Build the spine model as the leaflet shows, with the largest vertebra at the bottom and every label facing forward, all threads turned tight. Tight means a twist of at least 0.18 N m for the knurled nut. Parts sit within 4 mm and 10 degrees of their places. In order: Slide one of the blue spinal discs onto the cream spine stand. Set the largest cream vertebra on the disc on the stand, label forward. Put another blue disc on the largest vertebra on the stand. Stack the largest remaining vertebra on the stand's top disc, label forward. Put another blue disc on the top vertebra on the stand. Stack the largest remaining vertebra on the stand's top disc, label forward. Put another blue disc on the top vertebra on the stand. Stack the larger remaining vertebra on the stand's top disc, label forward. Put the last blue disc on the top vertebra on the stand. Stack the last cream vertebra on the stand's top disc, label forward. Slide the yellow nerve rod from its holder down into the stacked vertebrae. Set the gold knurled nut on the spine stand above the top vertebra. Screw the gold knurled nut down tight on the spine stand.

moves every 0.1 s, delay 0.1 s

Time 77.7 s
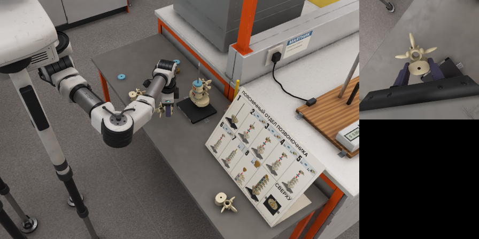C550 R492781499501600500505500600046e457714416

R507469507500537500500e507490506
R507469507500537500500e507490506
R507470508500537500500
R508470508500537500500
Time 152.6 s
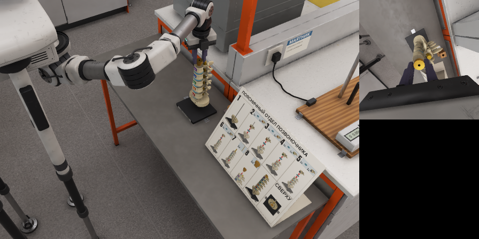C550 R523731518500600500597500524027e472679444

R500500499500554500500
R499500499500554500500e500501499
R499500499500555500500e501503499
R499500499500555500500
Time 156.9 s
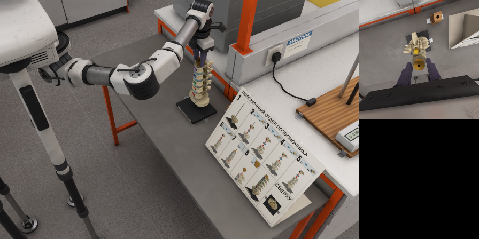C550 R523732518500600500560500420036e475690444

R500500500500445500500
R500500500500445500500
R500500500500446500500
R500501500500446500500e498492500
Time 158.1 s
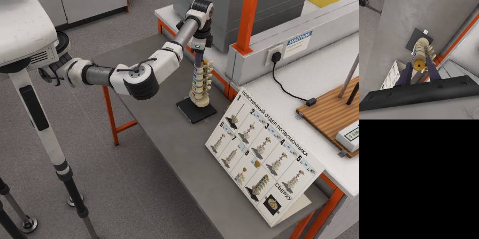C550 R523732518500600500514500599036e475690444

R500500500500446500500
R500500500499457500500
R500500500499478500500
hold
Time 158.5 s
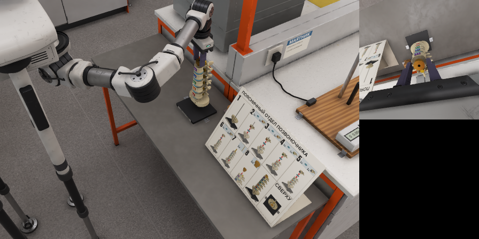C550 R523732518500600500450500586036e476693444

hold
R500500500500501500496
hold
hold
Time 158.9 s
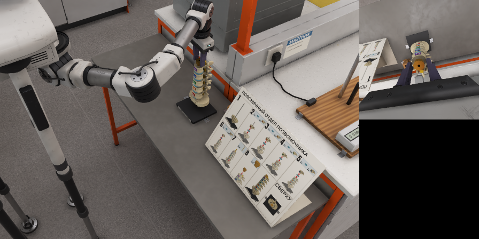C550 R523732518500600500449500586036e476693444

hold
hold
R500500500500500500496
hold
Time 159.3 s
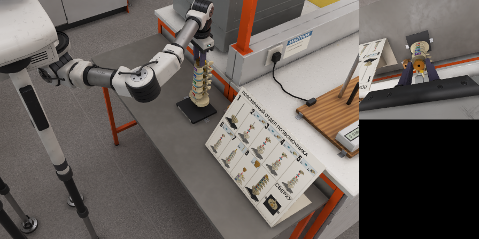C550 R523732518500600500449500586028e476693444

R500500500500500500496
hold
R500500500501500500496
hold
hold
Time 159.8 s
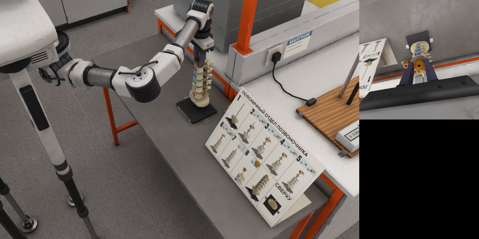C550 R523732518500600500449500586027e476693444

R500500500500522500500
R500500500500543500500
R500500500500553500500
R500500500500554500500
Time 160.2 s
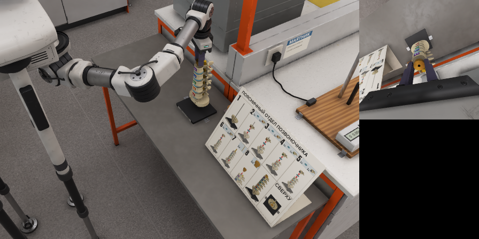C550 R523732518500600500476500597027e475692444

R500500500500555500500
R500500500500554500500
R500500500500554500500
R500500500500554500500
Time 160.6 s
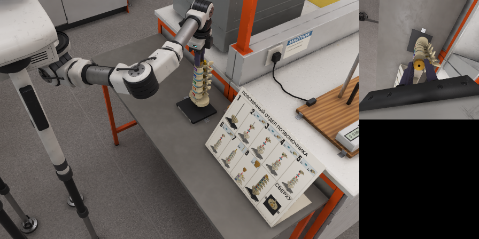C550 R523732518500600500552500586027e474688444

R500500500500555500500
R500500500500555500500
R500500500500554500500
R500500500500554500500
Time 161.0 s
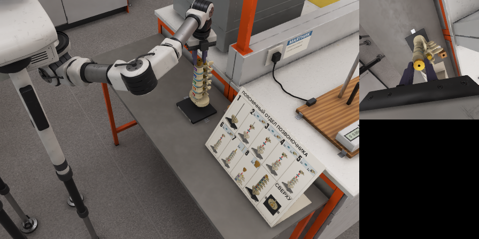C550 R523732518500600500597500524027e473684444

R500500500500554500500e495484502
R500499500500554500500
R500499500500554500500e498494501
R500499500500555500500e501502500
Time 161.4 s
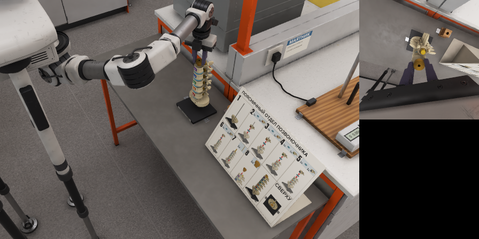C550 R523733518500600500586500448027e471678444

R500499500500555500500
R500499500500554500500e500499500
R500499500500554500500e501503499
R500499500500554500500
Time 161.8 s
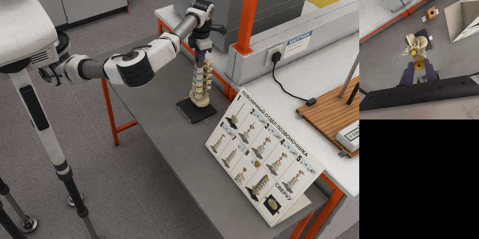C550 R523733518500600500524500403027e471678444

R500499500500555500500e499499500
R500499500500555500500e500501500
R500499500500554500500
R500499500500554500500e500499500
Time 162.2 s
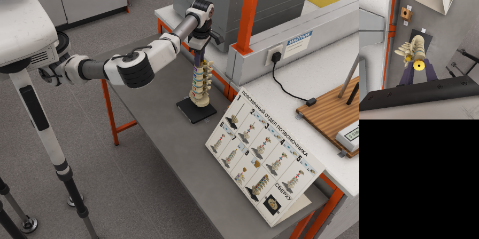C550 R523733518500600500448500415027e471679444

R500499500500554500500e501503499
R500499500500554500500
R500499500500555500500
R500499500500551500500
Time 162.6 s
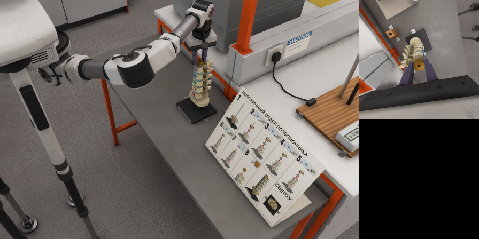C550 R523733518500600500403500476027e471678444

R500499500500533500500
hold
hold
hold
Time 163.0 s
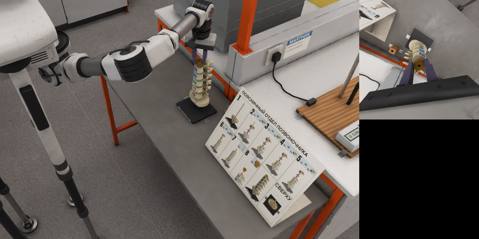C550 R523733518500600500403500524027e470674445

hold
hold
R500498500
hold
hold
R500498500500500500510
R500498500500500500509
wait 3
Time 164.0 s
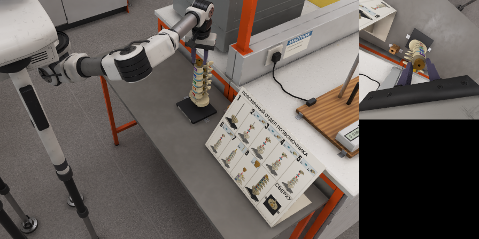C550 R523732518500600500403500524037e470674445

hold
R500501500500488500500
R500500500500468500500e504512497
R500500500500452500500
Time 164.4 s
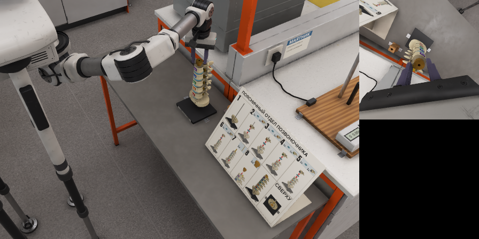C550 R523732518500600500401500512036e470674445

R500500500500447500500
R500500500500446499500
R499500500500445500500
R500501500500445500500
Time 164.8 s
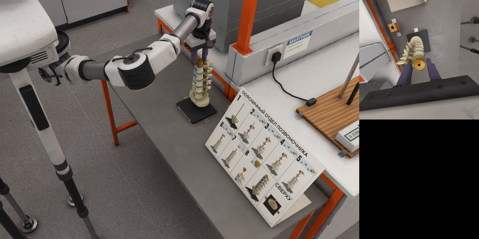C550 R523732518500600500426500433036e472681444

R500501501500446500500
R500500500500446499500
R500500500500446500500
R500500499499446500500
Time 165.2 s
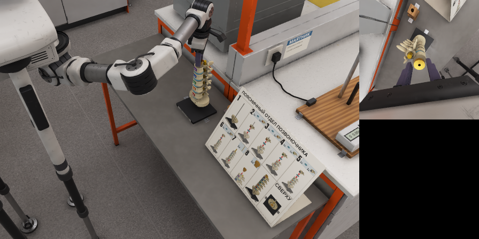C550 R523732518500600501486501401036e473685443

R500500500500446500500
R500500501500446500500e503513500
R500500500500446500500
R500500500500445500500
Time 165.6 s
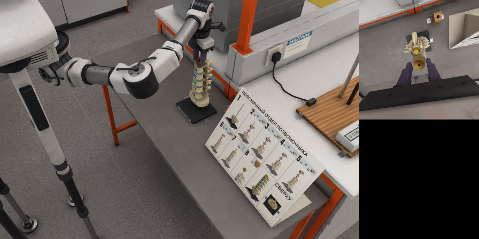C550 R523732518500600500560500420036e475689444

R500499500500445500500e499495500
R500500500500446500500
R500500500500446499500
R500501500500446500500
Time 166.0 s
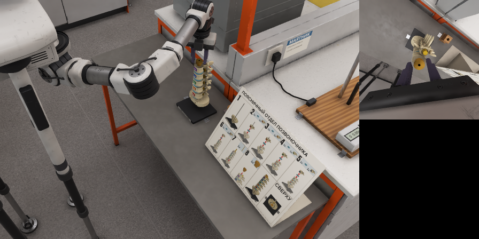C550 R523732518500600500599500486036e475689444

R500500500500446500500e499499499
R500500500500446500500e498491500
R500500500500446500500
R500500500500446500500
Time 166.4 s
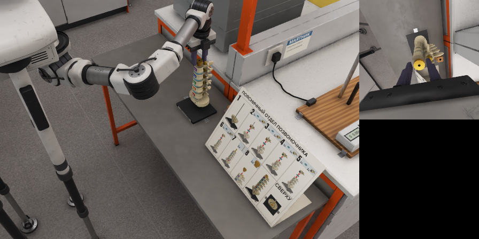C550 R523732518500600500580500560036e475689444

R500500500500445500500
R500500500500445500500e498494500
R500500500500446500500
R500499500500446500500
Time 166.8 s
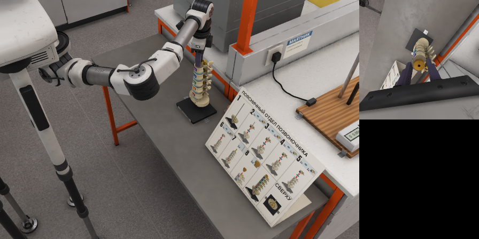C550 R523732518500600500514500599036e475690444

R500500500500446500500
R501501500499457500500
R500500500500478500500
R500500501500494500500
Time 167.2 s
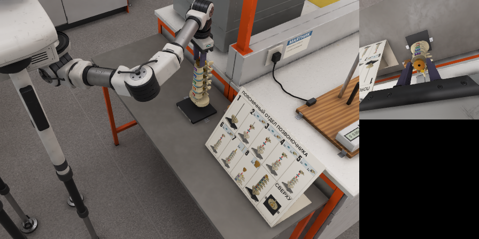C550 R523732518500600500450500586036e475692444

R500500500
R500500500500501500496
hold
hold
